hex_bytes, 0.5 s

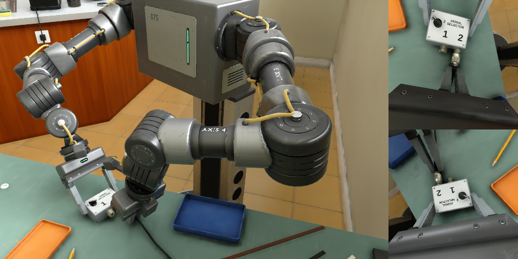R -235 576 597, 40 83 -39, -69 0 -72, 80. L -144 578 546, -26 93 26, 70 0 71, 9. Base. Camera 1397, 0 53 85, 100 0 0

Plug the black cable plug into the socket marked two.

7B38037CD80080080068B77E8087D4800800800FFF800800800
